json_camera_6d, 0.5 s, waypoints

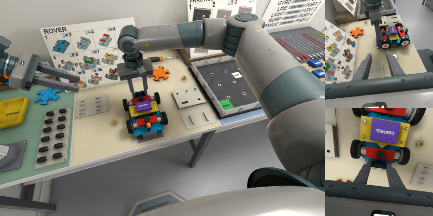R -104 -66 700, 0 59 80, -96 23 -17, 45. L -324 -91 568, 75 20 63, 28 77 -58, 46. Base. Camera 589, 0 -60 -80
{"right": {"position": [-0.104, -0.066, 0.700], "rotation": [0.281, 0.772, -0.570, -0.960, 0.227, -0.166], "gripper": 0.045}, "left": {"position": [-0.324, -0.091, 0.568], "rotation": [0.597, -0.607, -0.525, 0.276, 0.770, -0.575], "gripper": 0.046}, "base": [0.000, 0.000, 0.000]}

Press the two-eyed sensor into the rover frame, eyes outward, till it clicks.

{"right": {"position": [-0.104, -0.054, 0.715], "rotation": [0.281, 0.773, -0.569, -0.960, 0.227, -0.165], "gripper": 0.035}, "left": {"position": [-0.324, -0.091, 0.568], "rotation": [0.596, -0.608, -0.524, 0.276, 0.768, -0.578], "gripper": 0.046}, "base": [0.000, 0.000, 0.000]}
